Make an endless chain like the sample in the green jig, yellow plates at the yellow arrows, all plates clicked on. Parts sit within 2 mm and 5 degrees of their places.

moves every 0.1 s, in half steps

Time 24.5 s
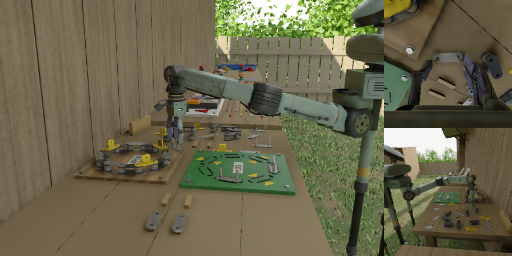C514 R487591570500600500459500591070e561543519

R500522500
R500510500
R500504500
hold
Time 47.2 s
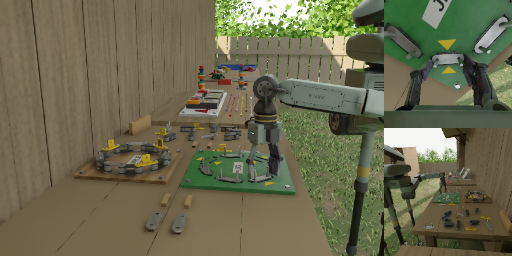C514 R554590483500600500590500543070e641541460

hold
R500478500
R501456506
R506448537500504500500
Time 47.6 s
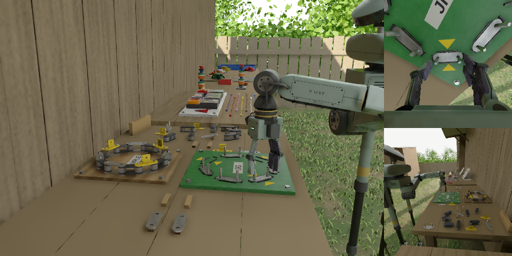C514 R554585483500600500590500543070e641539461

R513456570500510500500
R518472598500514500500
R521492613502514500500
R520500619502514500500
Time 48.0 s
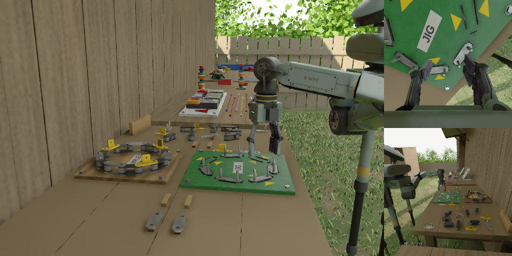C514 R558579503499600500594501535070e638534463

R520500621500514498500
R522502621500516498500
R522502621502516500500e432498513
R520500619502514500500e422502518
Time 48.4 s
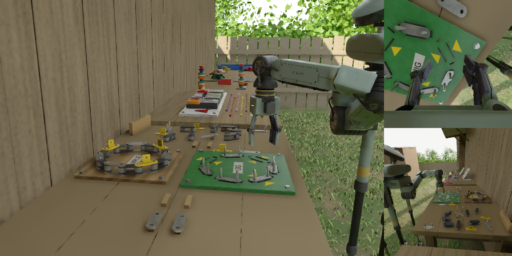C514 R563579529500600499597501524070e626531466

R520500621502514498500e415490530
R522500623502514498500e400500536
R520500619502514500500e397502544
R520502621502516500500e388508557
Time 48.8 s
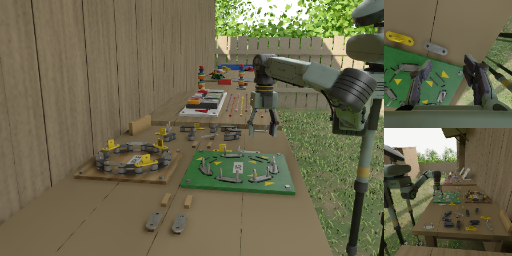C514 R567579555500600499599500514070e605529474

R520500621502516500500e390502572
R520500621502514500500e391508584
R522500623502514500500e396504596
R522502623502514500500e401512609
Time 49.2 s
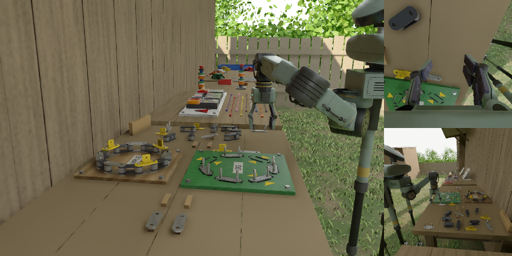C514 R572579581500600499600500502070e581530493

R520502621502514500500e421502613
R520500621502516500500e426512623
R522500621502516500500e437512626
R522502621502514500500e456502624
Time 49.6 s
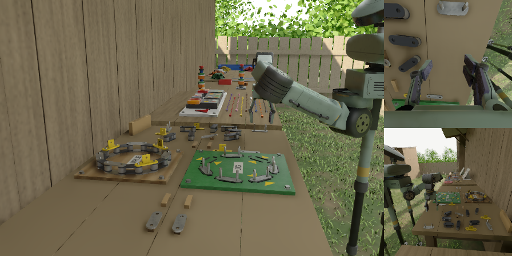C514 R576579608500600499600500491070e565531520

R521502617502514500500e474492618
R516510598502512500500
R511518573502510500500
R504522539
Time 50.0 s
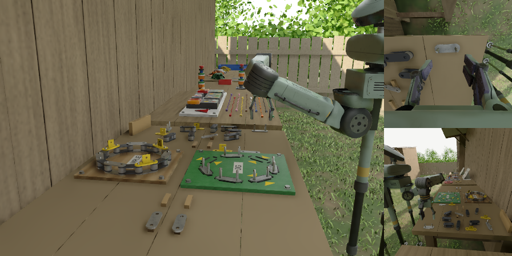C514 R580581629500600499598500482070e560530542

R499522512502502500500
R498518500
R498512498
hold
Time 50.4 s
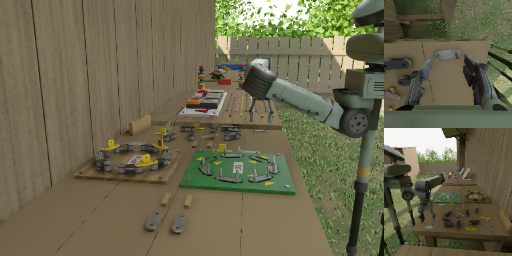C514 R580585631500600500598500481070e560532543

hold
hold
R500514502
R498528502
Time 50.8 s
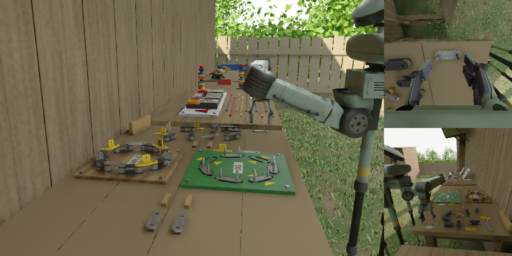C514 R580587631500600500598500481070e560533543

R498534500
R500530500
R500520500
R500510500
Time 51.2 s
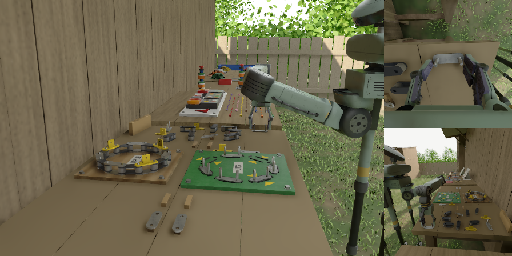C514 R580593631500600500598500481070e559535543

R500504500
hold
R500500500500500500480
hold
hold
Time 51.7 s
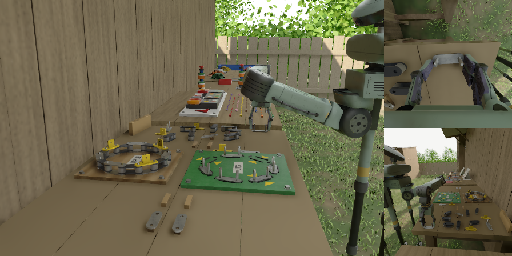C514 R580593631500600500598500481065e558535543

hold
hold
hold
hold
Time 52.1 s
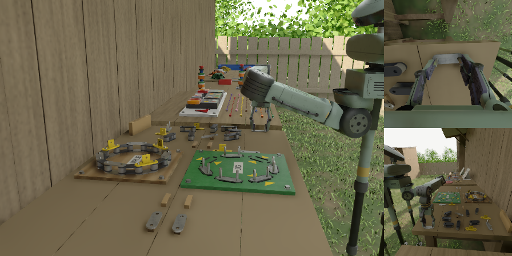C514 R580593631500600500598500481058e558535543

hold
hold
hold
R500478498500502500500
R499456492500506500490
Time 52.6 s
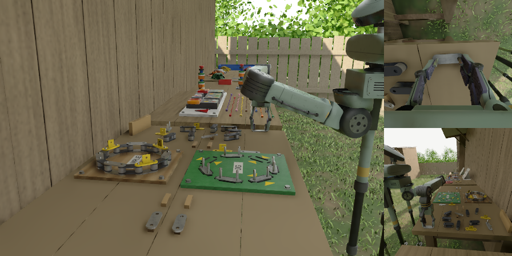C514 R580591631500600500598500481057e559535543

R493438467500512500500
R486436438500516500500
R483454412500518500500
R479478391498520500500
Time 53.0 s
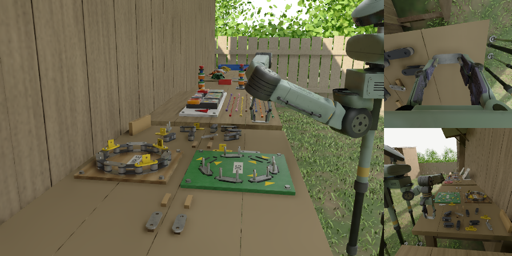C514 R578579618500600501595501470057e561532530

R475494383498522500500
R474500379498522500500
R476500381498522500500e550518382
R477500383498522500500e570496382
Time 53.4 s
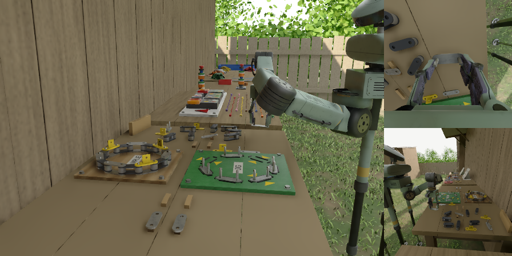C514 R572578593499600501589501455057e569539504

R475500383498520500500e577500389
R476502381498520498500e589500396
R476502379498522498500e596502405
R476500381498522500500e601498417
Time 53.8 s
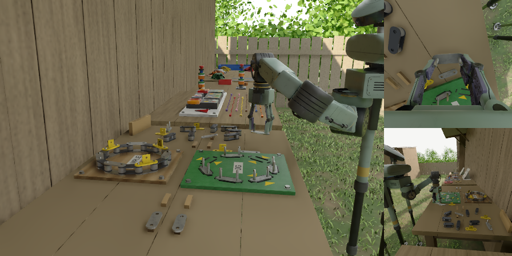C514 R567578567500600501581500441057e588539481

R476500381498522500500e606496428
R476500381498522500500e604496440
R474500381498520502500e597502451
R475504387498520502500e592496463
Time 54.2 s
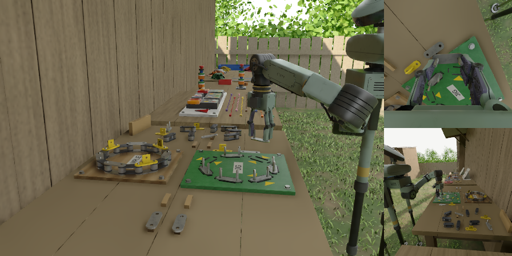C514 R562578541500600500570500429057e610540468

R479516406498518500500e571502473
R486524434500514500500e548504485
R491528467e531494493
R497524488e516490500
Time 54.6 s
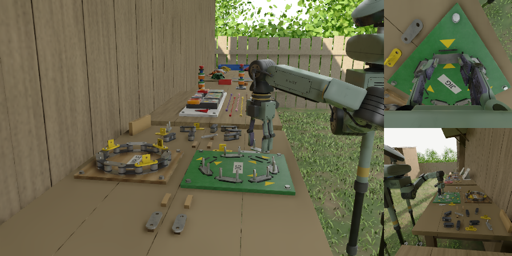C514 R559583526500600501562501422057e622540464

R500516500e504492502
R500512502
hold
hold
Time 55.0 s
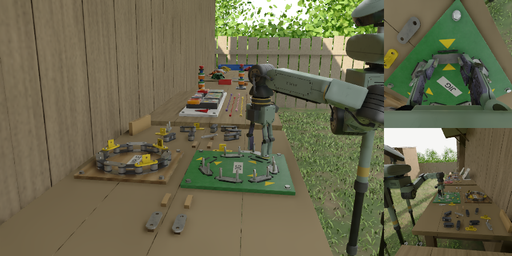C514 R559586526500600500563500422057e623539464

hold
R500508500
R498514500
R498516500
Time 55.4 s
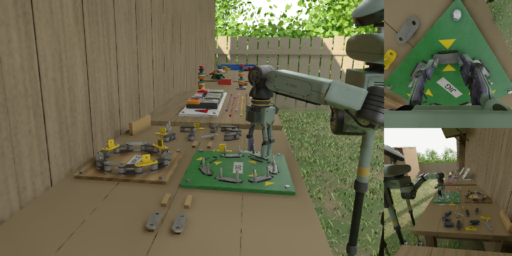C514 R559587526500600500563500422057e623540463

R500516500
R500512500
R500508500
R500506500
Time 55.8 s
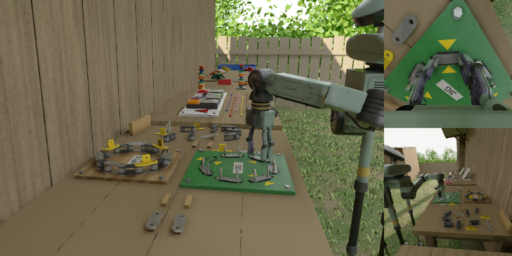C514 R559590526500600501563501422057e623541463

hold
hold
R500502500
R500500500500500500512
hold
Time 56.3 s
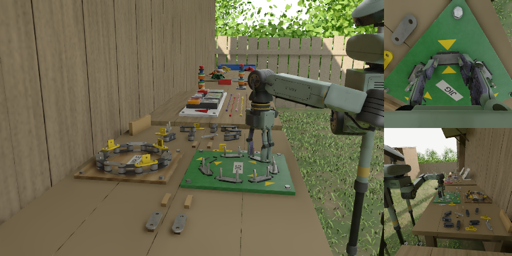C514 R559590526500600500563500422058e622541463

hold
hold
hold
hold
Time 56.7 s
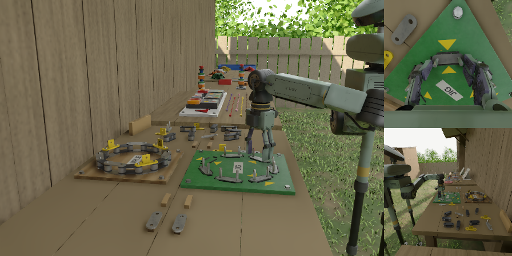C514 R559590526500600500563500422069e623541463

R500480500
R498460504500498500500
R486448525500480500500
R473452552500462500500
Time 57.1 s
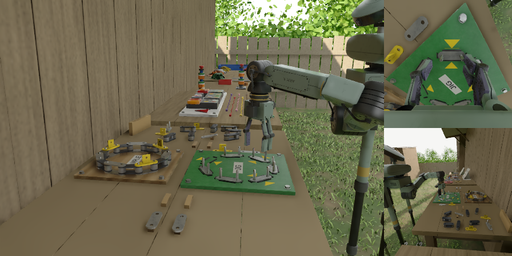C514 R557582530500600500570500429069e621537465

R458468576500450500500e429452545
R451488592500444500500e407476549
R448500597500442500500e394498554
R448502595500442500500e396508558
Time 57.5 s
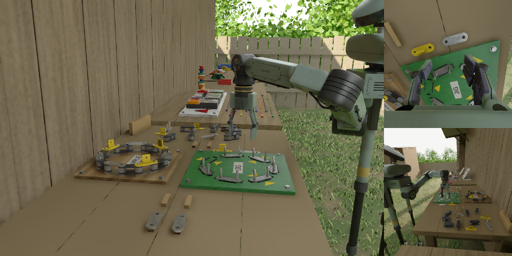C514 R546579549501600500593499463069e602530476

R448500597500440502500e405506563
R448500597500440502500e413506570
R446502597502440502500e418506576
R446502597502442502500e432492582
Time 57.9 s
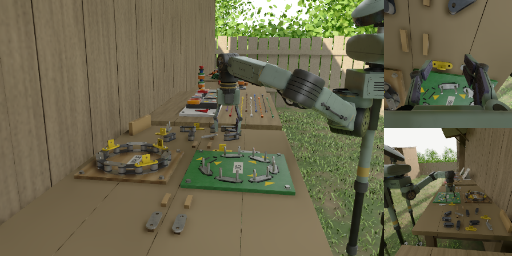C514 R535579570501600500600499507069e582531491

R448502597500442502500e435498586
R448500597500440502500e437510588
R446502597502440502500e445506593
R446502597502442502500
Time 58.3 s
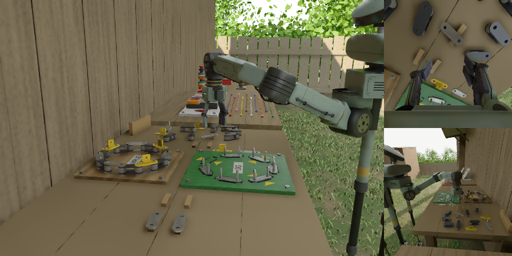C514 R523579592501600500587499550069e568531511

R448500597500442502500
R446500597500442502500
R446502595502442502500
R449502593502442502500
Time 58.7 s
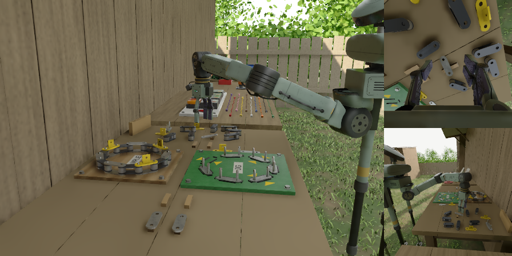C514 R512579613501600500557499582069e561530535

R451504586500446502500
R459508572500454502500
R469514551500466502500
R479516530500478502500
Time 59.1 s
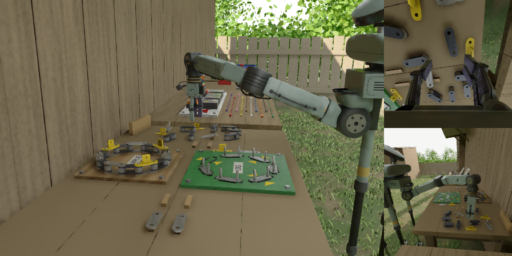C514 R504580627501600500530500595069e559534557

R489512513500488502500
hold
R500500500502500502500
R500500500
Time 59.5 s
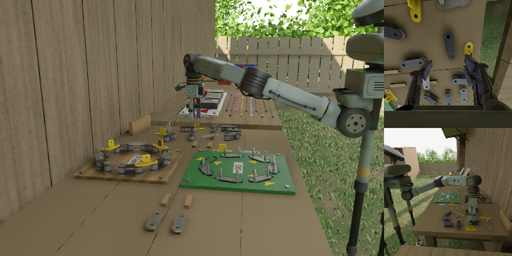C514 R504581628500600500526500596069e559534559

hold
hold
hold
B501498501
B505492504
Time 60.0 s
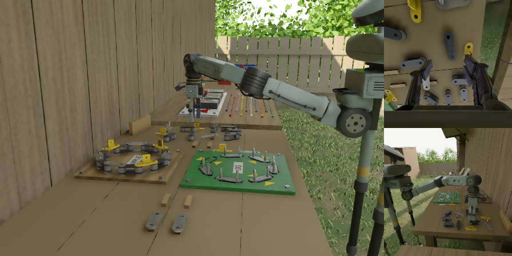C514 R503581628500600500526500596069e559534558

B511484508
B517476512
B521470516
B524466518
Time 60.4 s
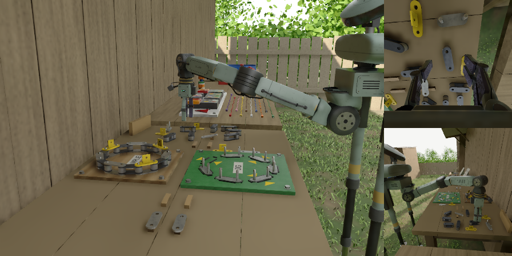C514 R493581632500600500522500597069e553534564

B525463519
B525463519
B524466517
B521471515
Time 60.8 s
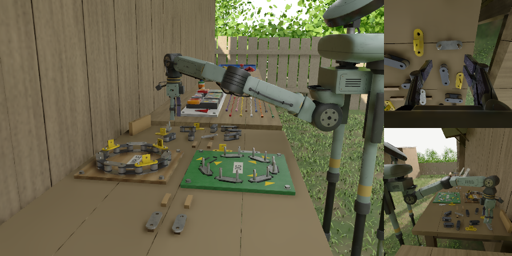C514 R480582638500600500517500599069e543534572

B516478512
B510484508
B504493504
hold
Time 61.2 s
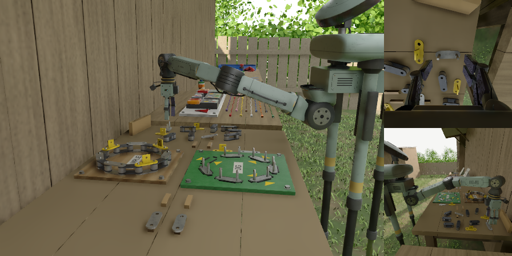C514 R475582639500600500515500599069e538534576

hold
hold
hold
hold
hold
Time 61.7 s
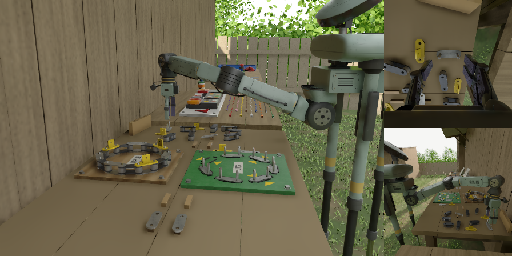C514 R475581638500600500515500599069e538534576

R503508503500506500500
R505518505500510500500
R503530503500508500500
R502538500
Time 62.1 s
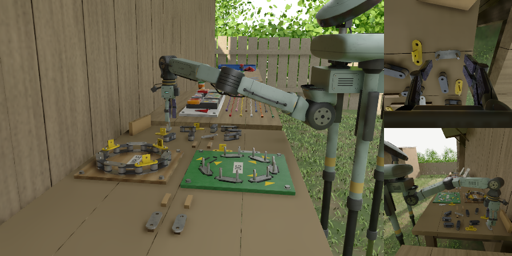C514 R476585639500600500520500598069e538536575

R500540500
R500536500
R500524500
R500510500
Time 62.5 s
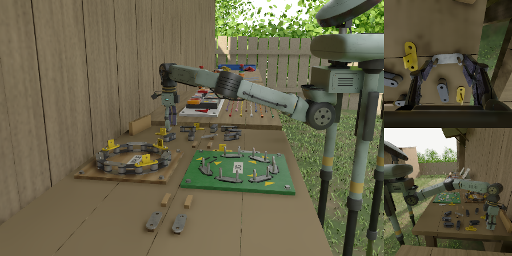C514 R476593639500600500520500598069e537539573

R500504500
hold
hold
R500500500500500500480
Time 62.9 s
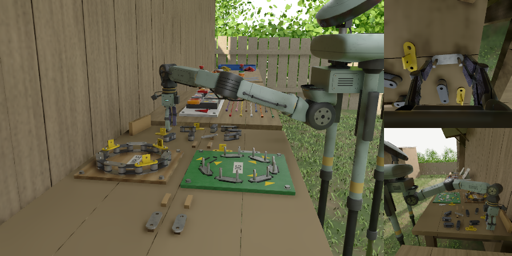C514 R476593639500600500520500598069e537539573

hold
hold
hold
hold
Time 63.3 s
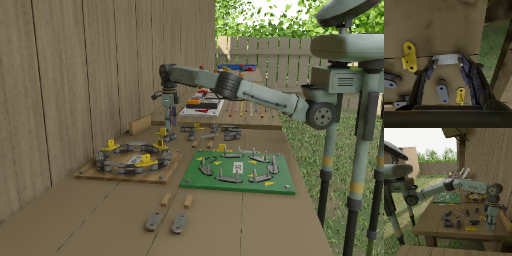C514 R476593639500600500520500598058e537539573

hold
hold
hold
hold
hold
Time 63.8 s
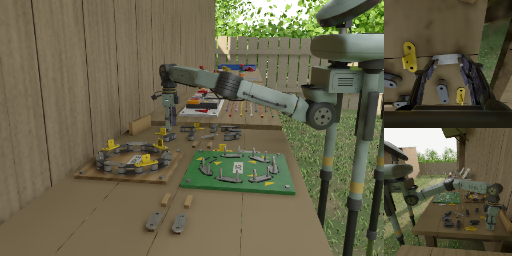C514 R476593639500600500520500598057e537539573

R500476498
R502454492500504500500
R514436466500508500500
R524434436500510500500
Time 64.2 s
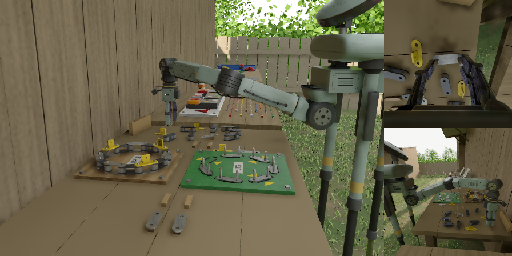C514 R477585636500600500523500597057e538535570

R532454409500512500500
R538478392500512498500
R542496384499512496500e533494384
R543500380498512498500e533514384
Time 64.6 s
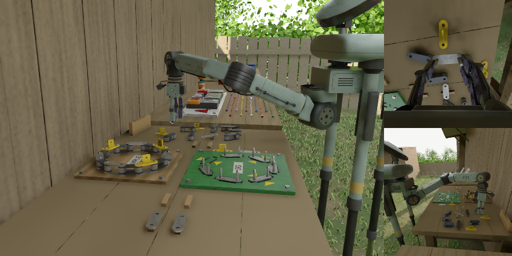C514 R485578614499600500532500595057e545530547

R542500382500512498500e540516390
R543500380500514498500
R542500384498514498500
R544502383498512498500
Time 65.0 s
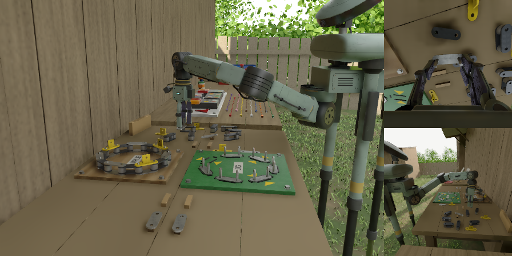C514 R494578589499600500541500591057e556532524

R544502385500512498500
R543500380500512498500
R542500384498514498500
R542500384498514500500
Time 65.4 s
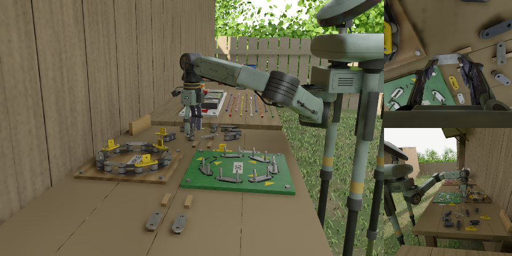C514 R503578564500600500549500587057e572534507

R542500382500512500500e584506443
R542500382500512498500e584506451
R542500382498512498500
R540504390498512500500
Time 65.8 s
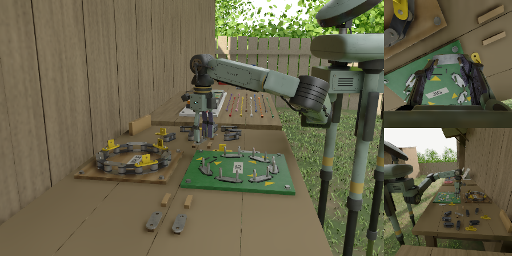C514 R512579538500600500557500582057e590536496

R533516407500510500500
R525526434500508500500
R512528466
R505524489498502500500
